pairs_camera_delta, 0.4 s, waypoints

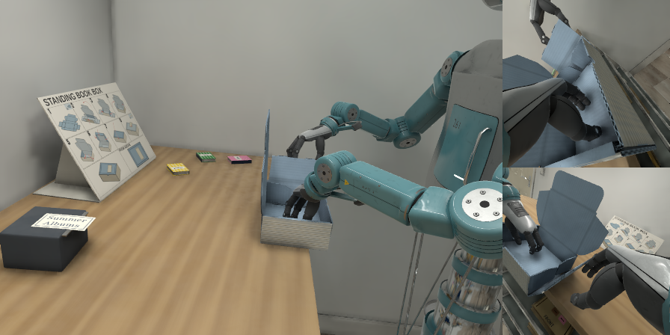R 161 -6 1120, -22 97 -4, -93 -22 -30, 48, tips 15 15 124, 21 78 125, 4 78 125. L 107 146 916, -33 90 29, 17 35 -92, 48, tips 15 -16 125, 21 -79 126, 4 -78 125. Base. Camera 439, 8 -94 -32

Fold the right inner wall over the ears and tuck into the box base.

R: position x=-7 y=-2 z=-49 rotation rx=+9.7 ry=-14.8 rz=+1.2 grip=-1 thumb thumb_x=+0 thumb_y=+0 thumb_z=+0 index index_x=-1 index_y=-1 index_z=+0 middle middle_x=+0 middle_y=+0 middle_z=+0 | L: position x=+0 y=+13 z=+1 rotation rx=-0.5 ry=+0.1 rz=-0.5 grip=+2 thumb thumb_x=+2 thumb_y=+1 thumb_z=+1 index index_x=+1 index_y=-1 index_z=+0 | base forward=+0 left=+0 turn_left=+0.0
